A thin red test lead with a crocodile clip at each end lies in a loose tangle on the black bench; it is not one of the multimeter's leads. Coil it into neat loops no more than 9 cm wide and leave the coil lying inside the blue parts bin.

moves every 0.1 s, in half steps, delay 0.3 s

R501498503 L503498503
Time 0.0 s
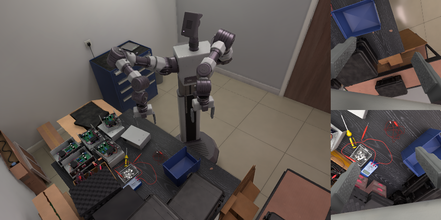C544 R452753479500600500598500518104e421654525 L539731463500600500598500518104e573639521

hold
R497498503500498500500
R491500507498496499500
R482502507497492501500
R474504511496488500500e486508518 L500498504
R467506512496484500500e482508523
R461510514496480498500e474514530
R458514517496476498500e471520531
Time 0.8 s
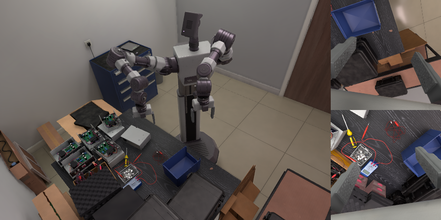C544 R449753479500600499598500522104e419656528 L539731463500600500598500518104e572639521

R455520520496472498500e470526535
R455526524494468498500e468530539
R457534530494462498500e466540540
R463542532494458498500
R472550534495452496500
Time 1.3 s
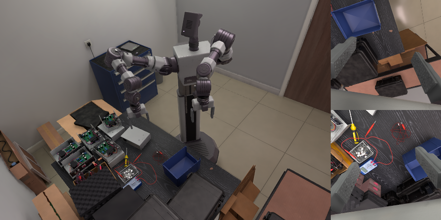C544 R439757482502600496591499540104e412661537 L538731463500600500598500518104e572639521

R481558533495448496500e468562530
R492564534496442494500e470570524
R504572532494436493500e472580519
R515576530494430493500e478582510
R530578526492424494500e482586501
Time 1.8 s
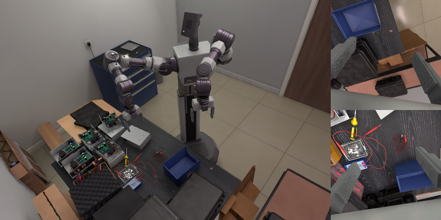C544 R432769489509599494570498572104e404674546 L538731463500600500598500518104e573639521

R543578522492418494500e485588494
R554574516490414493500e493588482
R562572513490410493500e502580470
R566566509487408495500
R567560507484406496500e511570459
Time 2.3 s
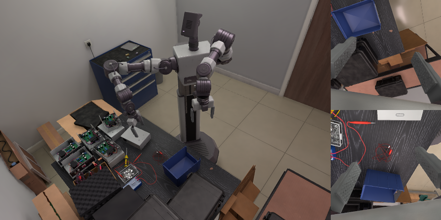C544 R437788495518598496515501599104e400693546 L538731463500600500598500518104e573639521

R567552500484404497500e516564452
R564544497483402499500e523548440
R560538493482402501500e528536434
R551530493483404504500e529526436
R543526492484408506500e532518435
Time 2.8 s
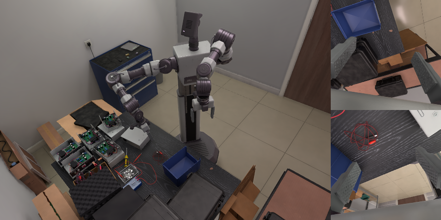C544 R454804496523597502435513575104e403709536 L538731463500600500598500518104e573639521

R535518489484412506500e530506441
R526514485485416509500e531502442
R517508486487422510500e528496449
R511506485489428511500e530492450
R504502484491434511500e528488455
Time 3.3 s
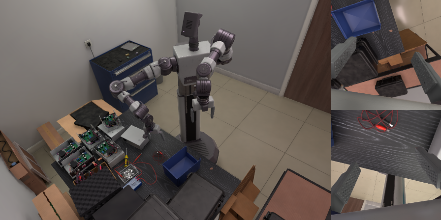C544 R463810493517599504402516514104e410712521 L539731463500600500598500518104e572639521

R501498483491442511500e525486461
R498496484493450510500e523486466
R497496486494460508500e517488475
R496496490495468507500e518490479
R496496494497476507500e512490483
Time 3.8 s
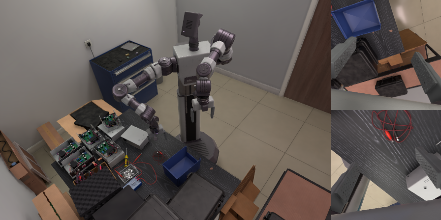C544 R465811489506600502409506458104e416709511 L539731463500600500598500518104e572639521

R499496497498484506500
hold
R502498501
hold
hold
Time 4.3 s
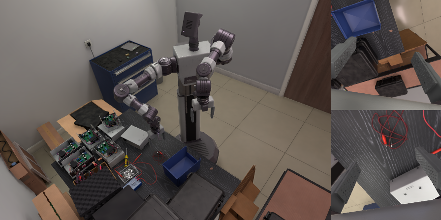C544 R464811486500600500421500439104e418708508 L538731463500600500598500518104e572639521

hold
hold
hold
R503496503
R502496505
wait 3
R499506506500500500460
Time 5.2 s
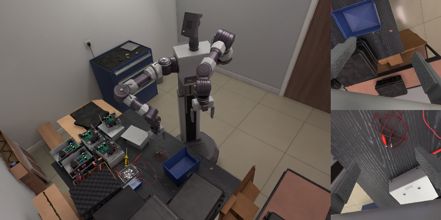C544 R464811486500600500421500439104e418707508 L539731463500600500598500518104e572639521

R498516510500500500460
R493532517500500500460
R490544519500500500460
R488552523500500500460
R487554525498500499460
R487554525498500499460
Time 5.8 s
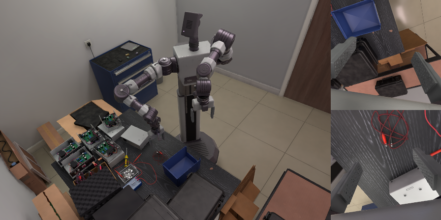C544 R463815488500600500421500439086e418710509 L539731463500600500598500518104e572639521

R487556525500500500460
R489556521500502500462e507526499
R492558518e510526496
R497556512
R499554506
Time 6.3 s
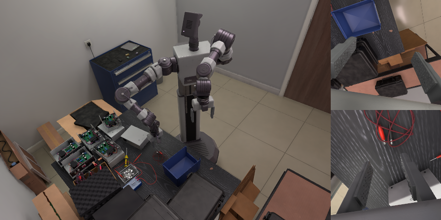C544 R460829494500600501421500439041e418717511 L538731463500600500598500518104e572639521

R500542504 L503500503
R501530503
R501514503
hold
hold
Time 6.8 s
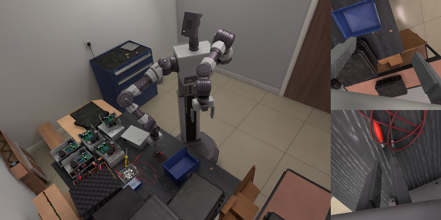C544 R459842495500600501420500440017e421723510 L539731463500600500598500518104e572639521

hold
R500500500
R500504500
R502508501
R503508503
R503508503
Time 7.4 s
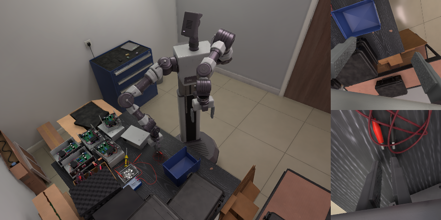C544 R458843495500600500420500440017e421724510 L539731463500600500598500518104e572639521

R501508503
R501508503
R499508502
R501508503
R501498503
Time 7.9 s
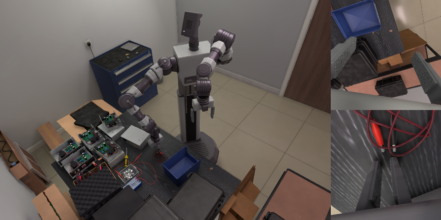C544 R459846495500600500420500440017e422726509 L539731463500600500598500518104e572639521

hold
hold
hold
hold
hold
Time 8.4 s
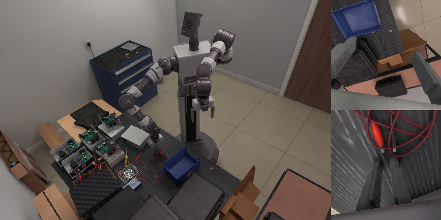C544 R459846495500600500420500440017e422726509 L539731463500600500598500518104e572639521

R502496501
R503496497
R508496491
R516496483
R520496478
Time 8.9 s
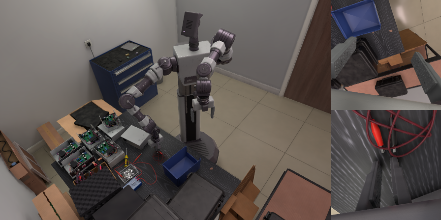C544 R459846495500600500420500440017e422726509 L539731463500600500598500518104e572639521

R524498475
R521498476
R518498479
R511498489
hold
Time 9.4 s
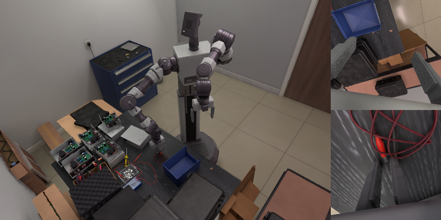C544 R463846490500600500420500440017e426727505 L539731463500600500598500518104e572639521

hold
hold
R501498503500500500483
hold
hold
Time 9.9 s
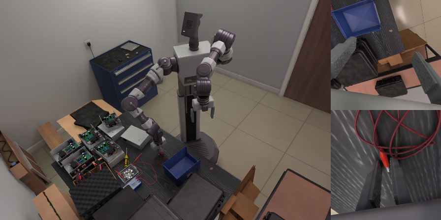C544 R464846488500600500420500440017e427727504 L539731463500600500598500518104e572639521

hold
hold
hold
hold
hold
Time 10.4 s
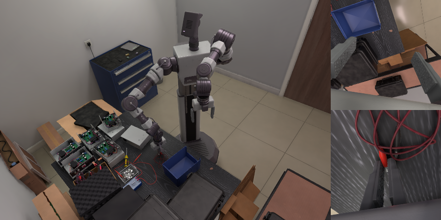C544 R464846488500600500420500440009e427727504 L539731463500600500598500518104e572639521

hold
hold
R499498506 L501494503497492501460
R496496514499498502500 L501486503497484503460
R492496525497496501500 L501476503494472504460
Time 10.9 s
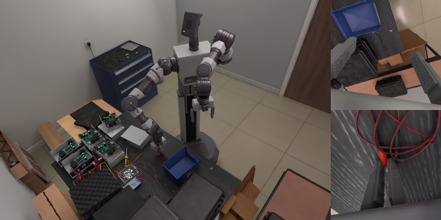C544 R464846488500600500420500440008e427727504 L539731463500600500598500518104e572639521

R489494532498496499500 L500468504492464508460
R487492536498494499500 L498462504492452509460
R490490535500494500500 L497456503491446511460
R489488530500494500500 L497454503492442514460
R492484523 L497454503491442516500
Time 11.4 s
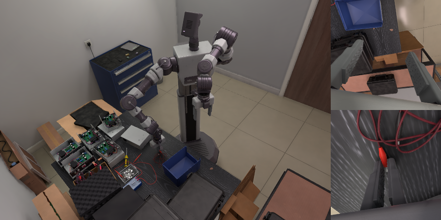C544 R462845493500600499422500438008e424726508 L538726463496600495591506541070e577636523

R495474517498500499500 L496454505493440517500
R499466513498506499500 L495454507495440517500
R498456510499516497500 L493454506496442520500
R499448508499526497500 L493454506496442520500
R499440506499538497500 L493454506496442520500
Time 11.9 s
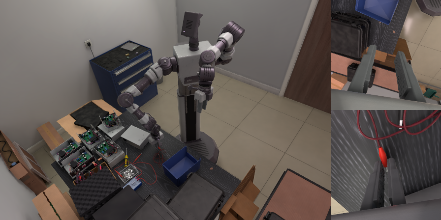C544 R460841499501600499423500437008e419723512 L537715463489598485559519579030e586632526

R500438504499548497500 L493452506497442523500
R504436502498556495500 L492452508499444523500
R507432499496562490500 L492454508500444526500
R510426496492564483500 L492454508500444526500
R512420492490564478500 L492454508501444529500
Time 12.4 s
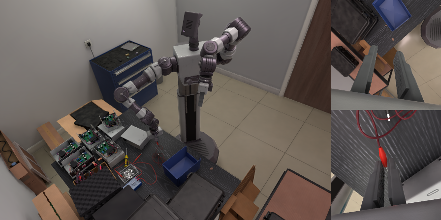C544 R459827499503600497406502465008e413716518 L535704464481595475512528595030e594630529

R517414492489562474500 L490454509501446529500
R518410488488560467500 L490454509503446529500
R521404487489560460500 L490454509504448532500
R522400485490560457500 L490454509506446533500
R525394487494558452500 L490454509505448535500
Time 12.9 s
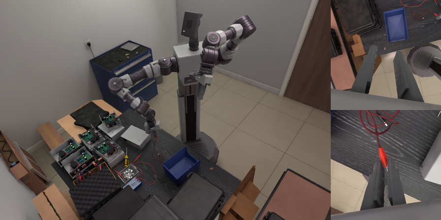C544 R462808497517597484403520516008e404707534 L532693465473590465462523589030e601629531

R525392487498556449500e481480605 L492452509505448535500e512502498
R523390486502552449500e490490600 L492454509506450537500e518498508
R523388486505550448500 L489454511508450538500
R523384488509550447500 L489454511509452541500
R524382490515548445500 L489452511509452541500
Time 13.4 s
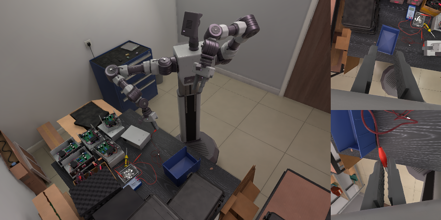C544 R468780493543583465440555558008e398700559 L529681466465582455421500561030e606629532

R524380489517544444500 L490452509511454541500
R525378487520540443500e504506547 L489454511511454541500
R524374489521538440500e506510546 L489454511512456544500
R524372489524536438500e504512536 L486452512512458544500
R526368489527532437500e502508525 L488452512513458547500
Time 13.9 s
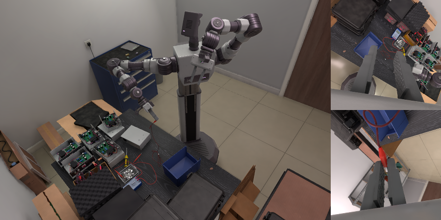C544 R473755490560567455489562578008e398699576 L526671468459574447409470529030e610629534

R527364488529528436500e502510512 L488454512515460548500
R527362488532524435500e499510502 L489454511515460548500
R525360487531520437500e498508495 L487454510516462550500
R527356488524512445500e495506481 L484452513516464550500
R526356489513506455500e494506469 L483454514517466551500
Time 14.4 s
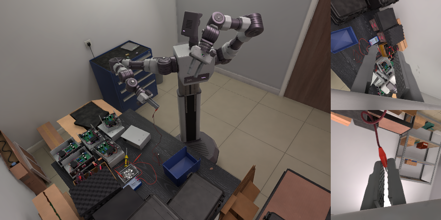C544 R479720487577540450540531586008e399701582 L522659470451562438426433491030e613629535

R526352489500500463500e492504457 L482452516517468553500
R528350490495496470500e495498446 L482454516518468554500
R529348488493494475500e494490428 L480452516518470554500
R529346488492494477500e494484417 L478452517518470555500
R529344488494494478500e499478406 L477452518520472556500
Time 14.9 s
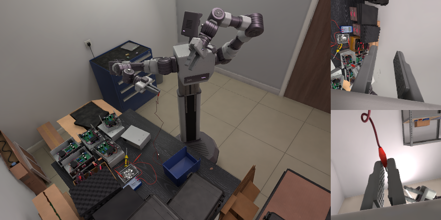C544 R484689484584519450549511586008e398702574 L518649473446550432462414466030e614629535

R528344490494494478500 L479452519520476556500
R530340491495494481500 L478452521521478559500
R531338489495496481500 L479454519521478559500
R531336489497496481500 L476454520521480559500
R531340489498494484500e544430386 L474452521521484559500
